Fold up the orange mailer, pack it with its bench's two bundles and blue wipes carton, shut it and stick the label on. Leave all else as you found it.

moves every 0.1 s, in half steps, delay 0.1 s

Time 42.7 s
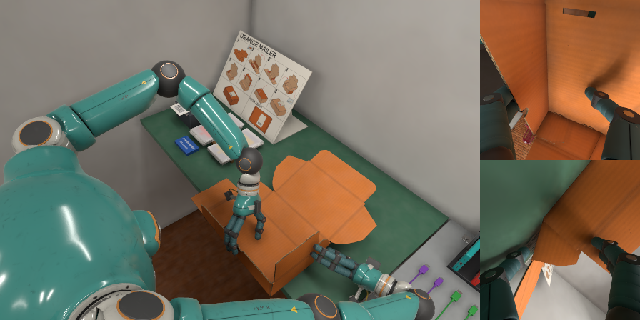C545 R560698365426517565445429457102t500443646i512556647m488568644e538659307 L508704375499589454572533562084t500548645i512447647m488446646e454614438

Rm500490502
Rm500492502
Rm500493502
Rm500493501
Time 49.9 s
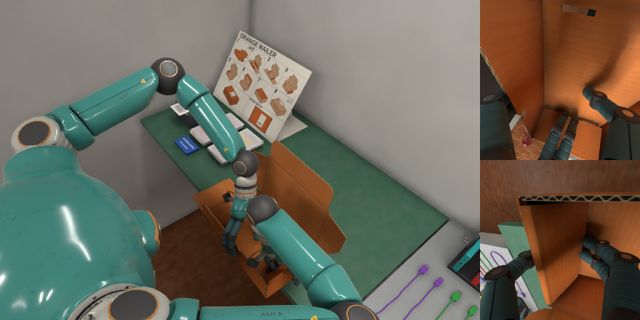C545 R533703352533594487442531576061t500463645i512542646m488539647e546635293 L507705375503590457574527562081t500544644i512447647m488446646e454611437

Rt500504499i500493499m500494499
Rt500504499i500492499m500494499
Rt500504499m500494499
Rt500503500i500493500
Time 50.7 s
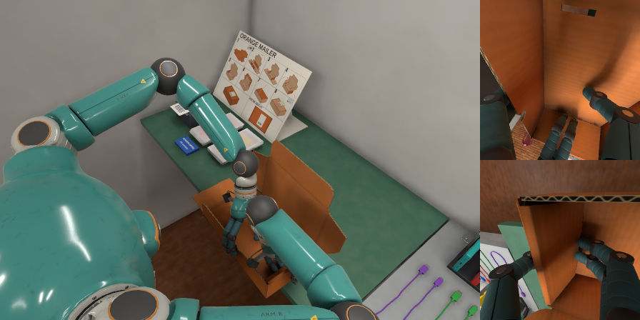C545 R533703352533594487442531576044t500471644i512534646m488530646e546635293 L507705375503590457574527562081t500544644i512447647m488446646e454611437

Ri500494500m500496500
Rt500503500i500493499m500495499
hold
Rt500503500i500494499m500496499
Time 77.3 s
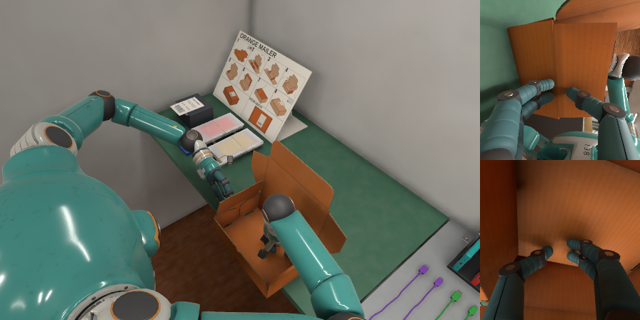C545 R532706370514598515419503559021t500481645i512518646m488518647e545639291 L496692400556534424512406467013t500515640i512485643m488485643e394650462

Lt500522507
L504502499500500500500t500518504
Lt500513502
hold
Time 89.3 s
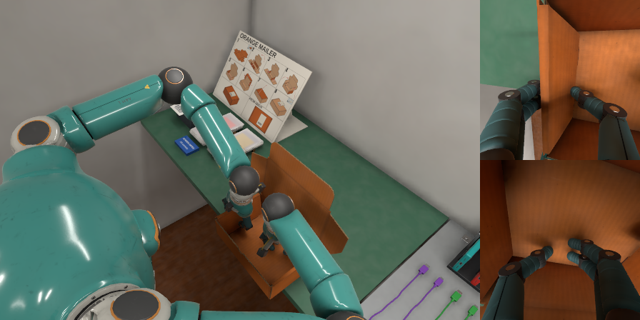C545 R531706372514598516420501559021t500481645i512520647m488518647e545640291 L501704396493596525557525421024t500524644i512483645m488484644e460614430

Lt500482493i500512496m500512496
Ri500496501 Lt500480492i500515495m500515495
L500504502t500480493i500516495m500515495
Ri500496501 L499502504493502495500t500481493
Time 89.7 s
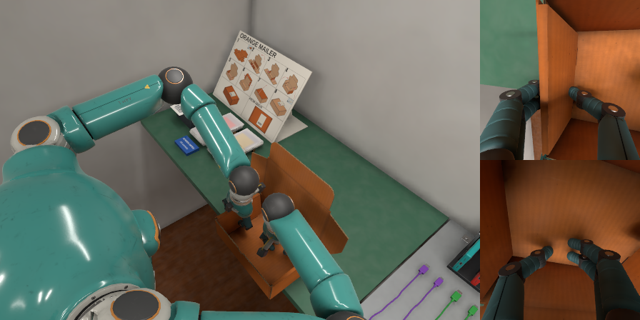C545 R531706372514598517420501559021t500481645i512520647m488518647e545640291 L501704396493597525557524421020t500521644i512484645m488485645e460614431

Ri500495501 L499502506484502489500t500482493i500515495m500514495
L497500506482502487500t500483493i500515495m500514495
L497500506482502487500t500483493
Ri500496501 L499498504480502489500i500512496m500511496
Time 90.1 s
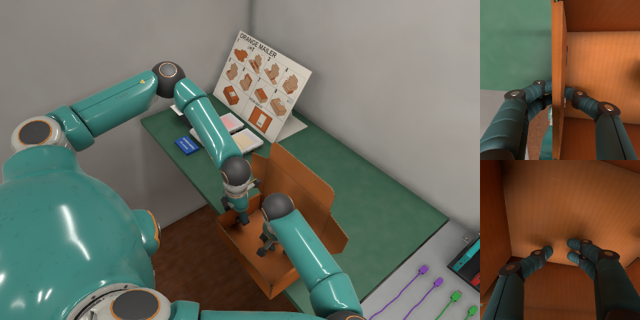C545 R531706372514598516420501559021t500481645i512518647m488518647e545640291 L500704397501599515557511419005t500513642i512491643m488492643e454614437

L499498506482502489500t500485494
L497498508482502487500t500484493m500511496
L497498508484502487500i500511496
L499498506493502495500t500481492m500510497
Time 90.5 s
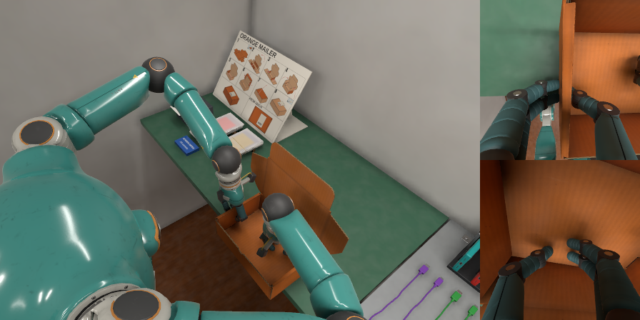C545 R531706372514598517420501559021t500481645i512518647m488518647e545640291 L499704397511599500556494417004t500515644i512493643m488494643e446615446

L499498504502500502500t500480491m500509497
L502498502507498507500i500509496
Ri500496500 L499500504507498507500t500480490e514488486
L499500504
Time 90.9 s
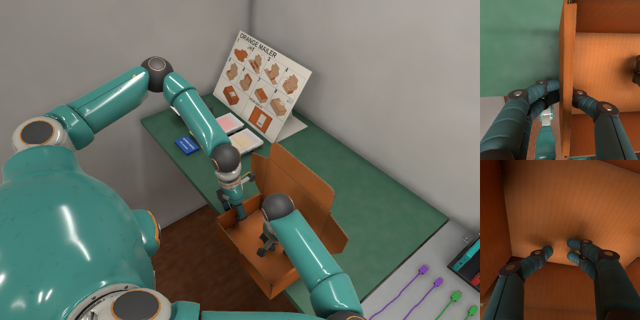C545 R531706372514598517420501559021t500481645i512519647m488518647e545640291 L499704397510600501556495417004t500515645i512493644m488494644e445616446

hold
L499500504502500500500
Ri500495501
hold
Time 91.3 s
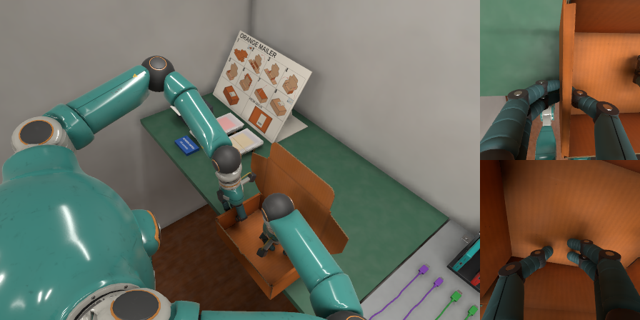C545 R531706372514598516420501559021t500481645i512519646m488518647e545640291 L499704397510600502556496417004t500515644i512493644m488494644e446614445

L499500504504500503500
L502504502509498508500
Ri500494501 L502506500516498513500
L502510498520498515500
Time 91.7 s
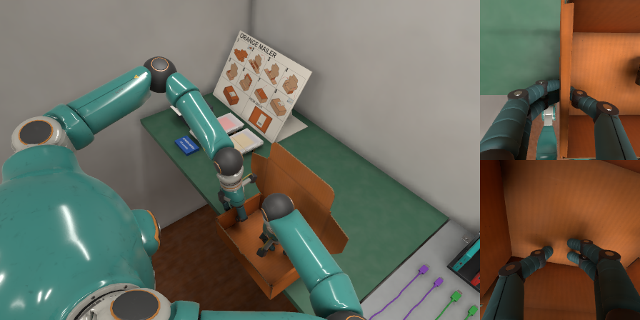C545 R531706372514598516420502559021t500481645i512519646m488518647e545640291 L499704397507600506557502418004t500515644i512493644m488494644e448614444

L504512499518498513500t500485494i500508497m500507497
L502512500511498508500t500496499i500503499m500503499
Lt500502501i500501500m500501500
Lt500503501i500499500m500499500
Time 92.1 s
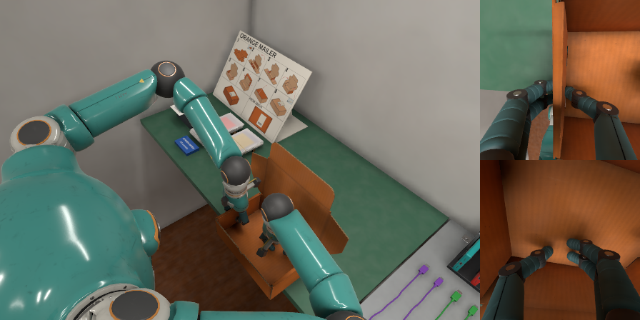C545 R531706372514598516420501559020t500481645i512518646m488518647e545640291 L500704397500599516557513419005t500514644i512492645m488493644e454614437

Ri500495501 L502510502502500502500t500504500i500498499m500498499
Lt500504500i500496500m500496500
L502502500t500507500i500491501m500490501
Lt500506501i500491502m500490502
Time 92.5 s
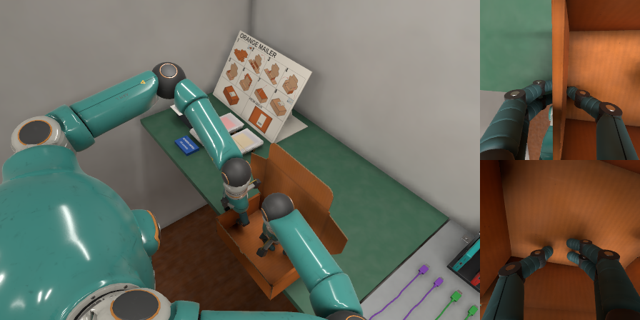C545 R531706372514598516420501559020t500481645i512518646m488518647e545640291 L499705397499599517557514419011t500519645i512490644m488491644e454614437

Lt500502501i500492502m500492502
Lm500495501
Ri500496501 L502496498t500498500m500497501
L502472500498500500500
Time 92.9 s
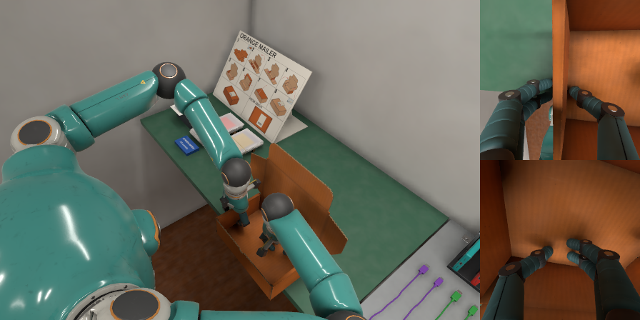C545 R531706372514598516420501559020t500481645i512518646m488518647e545640291 L499705397499599517557514419026t500523646i512480646m488480646e455614437

L502446502496500497500i500499500
L501434506494500497500
L500436510494502497500
L501456520493502495500
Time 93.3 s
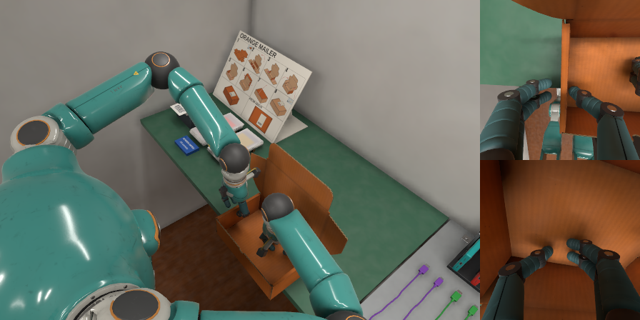C545 R531706372514598516420501559020t500481645i512518646m488518647e545640291 L499693398501599514557511419026t500522645i512479646m488479647e451609439

L499480528493500495500
L499502520
L501514506
L502520500
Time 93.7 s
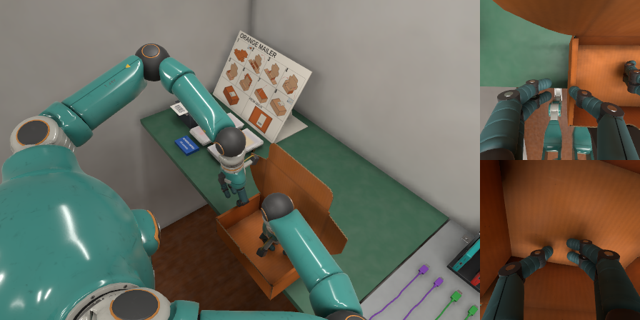C545 R531706372514598516420502559020t500481645i512518646m488518647e545640291 L499689402505599510557506418026t500522645i512479646m488479647e445606444

L502524502
hold
L499520506501500504500t500503502
L499520506
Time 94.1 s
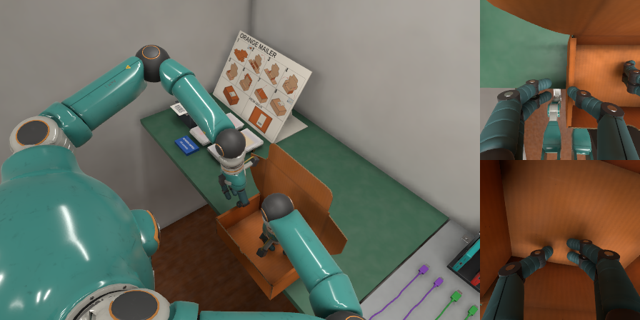C545 R531706372514598517420501559021t500481645i512518647m488518647e545640291 L499690402506599509557504418024t500520644i512479646m488479647e445607444

Lt500504503
R507524493 L498520510
R509520518 L500518535t500505503
R511518546 L502518561504498503500e481502515
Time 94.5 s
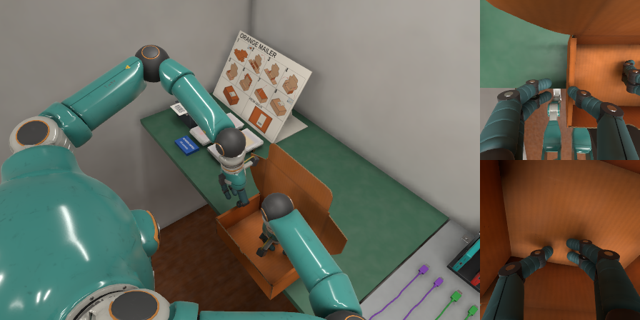C545 R531706372514598516420502559020t500481645i512517646m488518647e545640292 L499690402505600508556504417025t500521645i512479646m488479647e444607445

R514516565496498497500 L504518578
R511514571i500505504 L503520582t500497501
R509512570i500509505 L499520581505496505500t500493500
R507512570500498498500i500511505 L499520579t500490499
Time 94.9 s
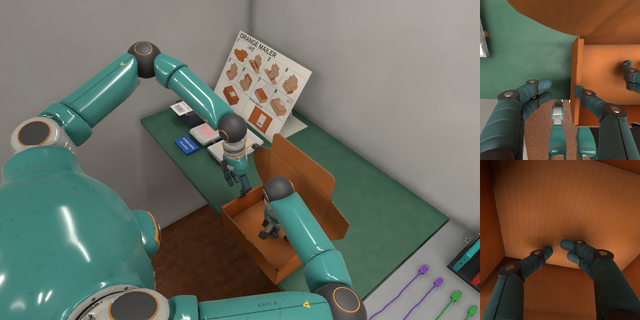C545 R532707384514598514419503559016t500480645i512508644m488518647e543642304 L501690414506600508557503418035t500531647i512479646m488479647e438607449

R507514570i500514505 L499522579t500488498
R507514570i500516506 L499520579505496505500t500487498
R507514570i500517506 L497520581t500486497
R506514566500498500500i500518506 L498520575t500486497
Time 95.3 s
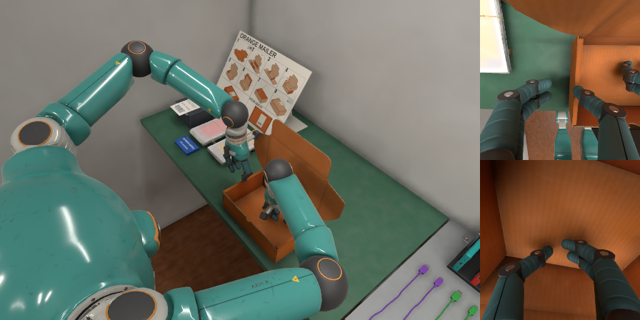C545 R534707399514598515419503558017t500481645i512510644m488518647e539643317 L501690429506600508558503419032t500529647i512479646m488479647e433608453

R506516539i500518505 L496518552t500487497
R504516513500500498500i500517505 L496518526t500488497
Ri500516505 Lt500489497
R502518500 Lt500489497
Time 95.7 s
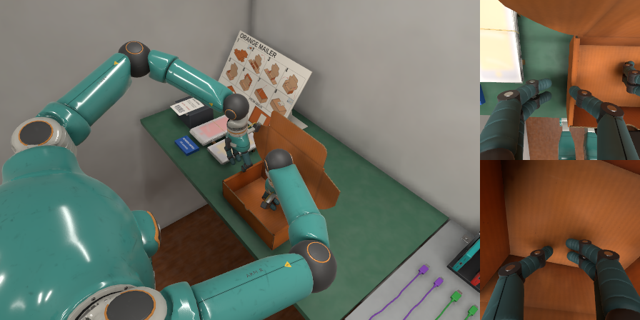C545 R534706408514598515418503557020t500481645i512517646m488518647e536643325 L502690438505600508558503419027t500523646i512479646m488479647e430609455

Ri500514504
R502506500i500514504 L494504509t500491498
R502492498 L495488507
R500478498 L500472502
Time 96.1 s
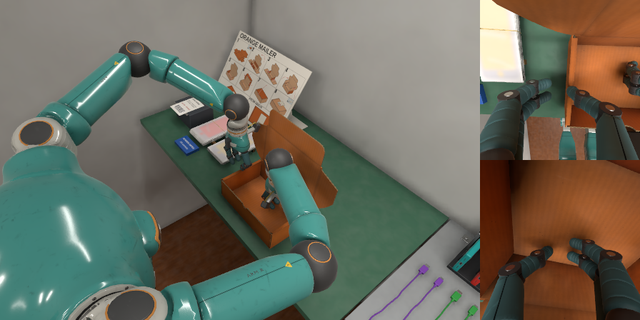C545 R534705408514598515418503557024t500481645i512525648m488518647e536643325 L501690439504599509559505419021t500518645i512479646m488479647e430609455

R498464498i500503501 L501464496t500502500i500499500m500499500e499474494
R500440490i500491498 L489476504500500498500t500513502i500494500m500493500
R505418479i500488497 L475492518500498498500t500508502i500499500m500499500
R514406466506492503500i500490497e526448452 L465500527499498496500t500513501i500493500m500493500
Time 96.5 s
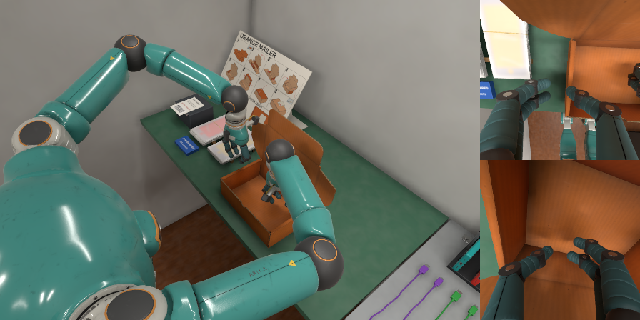C545 R534697407515598515418504557026t500481645i512529650m488518647e537638324 L500684439505599510559505419023t500518644i512478646m488478647e428605454

R522414451513480506500t500499500i500496498m500502500 L465502527499498496500t500504500i500499500m500499500
R535430437523468510500 L467502527t500511500i500491500m500491500
R542452426532458515500t500498500i500501500m500502500 L469504527500500498500t500502500i500498500m500498500
R549460423536450518500t500498500 L475502532499498496500t500509500i500490500m500490500
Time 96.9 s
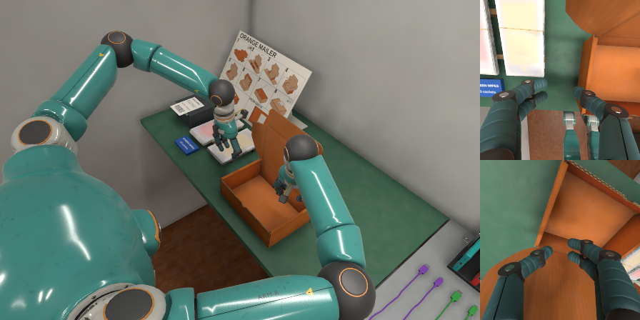C545 R540677395506595530409492541023t500480645i512520647m488520647e544630307 L492683446507599510560503420042t500530645i512471647m488471647e419604458

R551464423538448518500t500498500i500502500m500502500 L480500537499498496500t500502500i500498500m500498500
R551466425540448517500t500498500i500502500 L489502545501498496500t500510500i500490500m500490500
R555468426541448513500t500498500i500502500m500502500 L500504553503498494500t500502500i500498500m500498500
R560466431543452509500t500498500i500502500 L513506555t500510500i500490500m500490500
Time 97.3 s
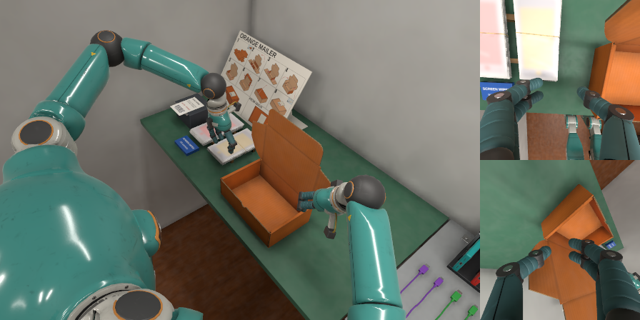C545 R550668378478582553403475499027t500477646i512522647m488522647e545633278 L489683455511599510561501421056t500537646i512464647m488464647e411605460

R567464434547454508500m500502500 L523504558503500496500t500502500i500498500m500498500
R573464439552458502500t500499500 L529506557503500496500t500510500i500490500m500490500
R578464444555462499500t500499500i500501500 L531506558503498496500t500503500i500497500m500497500
R572470455549468498500 L529506549503498496500t500510500i500490500m500490500e523506496
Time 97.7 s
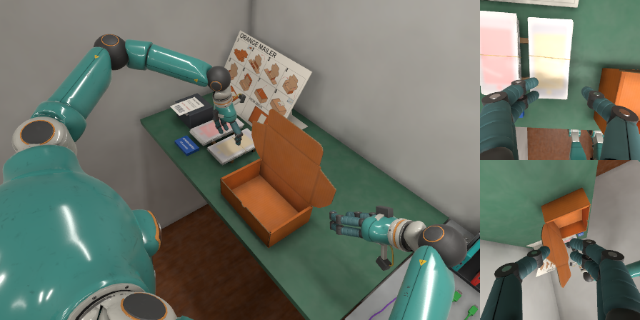C545 R565658364455557569411480459031t500476646i512523647m488524647e543639268 L494684468514598512562501421070t500544646i512457647m488457647e412608461

R562474466543476497500 L524504542503500496500t500516500i500484500m500484500
R553478472537480498500 L520504538t500518500i500481500m500481500
R533486481525486498500 L514504525502500498500t500511499m500487499
R511496494511494498500 Lt500506499
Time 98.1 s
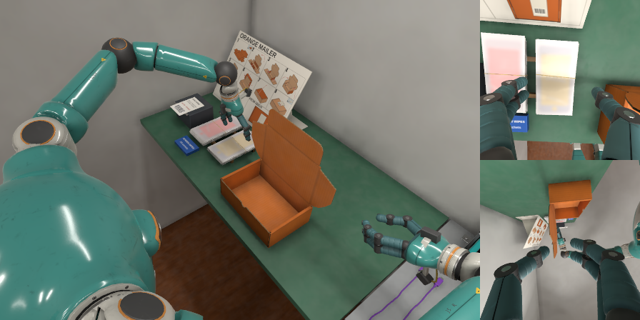C545 R578652356443535574420498440032t500475646i512524647m488524647e544641279 L499685477515598513562500422104t500561646i512440647m488440647e417610460

Lt500503500
hold
hold
hold
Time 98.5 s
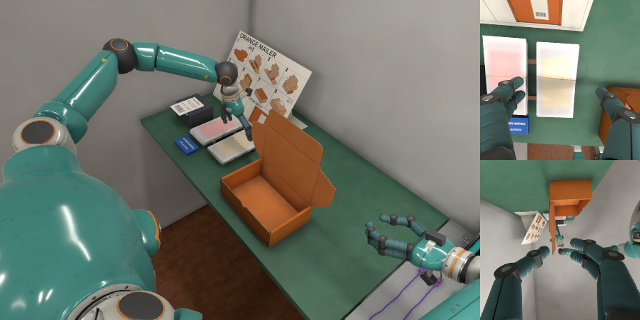C545 R579652355443534574421500439032t500475646i512524647m488524647e545640281 L500685477516598514562501422112t500565646i512436647m488436647e418610460

hold
R498500502
hold
hold
L493544505
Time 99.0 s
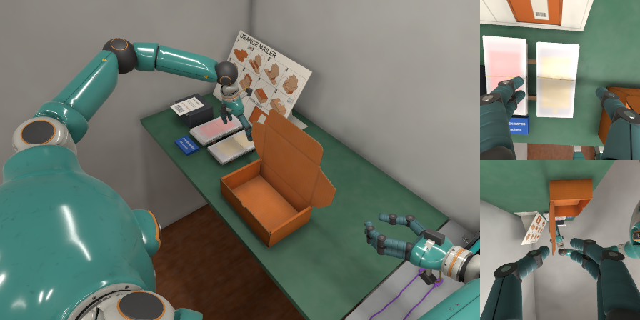C545 R578652356443534574421500439032t500475646i512524647m488524647e544640281 L500685477516598514562501422112t500565646i512436647m488436647e418610460

L489584508500498500500
L491586507
L497562504
L498544500
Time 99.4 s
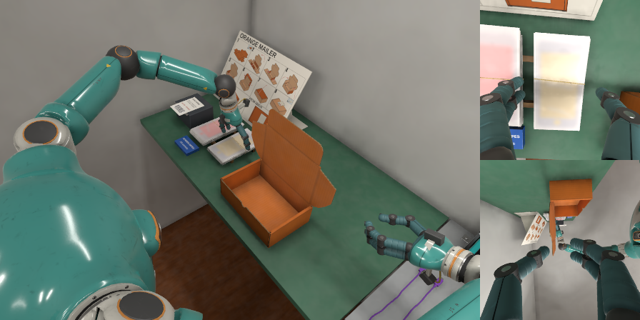C545 R578652356443535574421500439032t500475646i512524647m488524647e544640281 L498698478516598514563501422112t500565646i512436647m488436647e418616460

L498532500
L500518500
hold
L500500500
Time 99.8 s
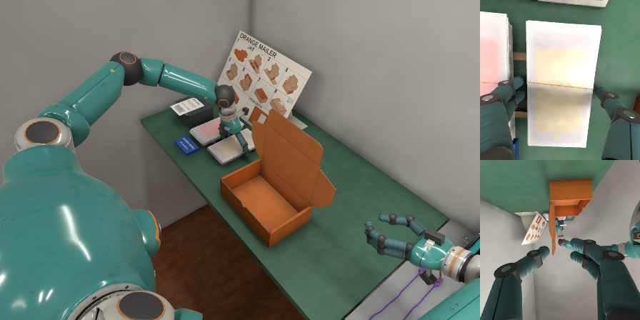C545 R579652356443534574421500439032t500475646i512524647m488524647e544640281 L498705478516598514563501422112t500565646i512436647m488436647e419620460

Lt500495500i500503500m500504500
Lt500487500i500511500m500512500
Lm500512500
Lt500492500i500511500m500511500
Lt500501500i500504499m500500501
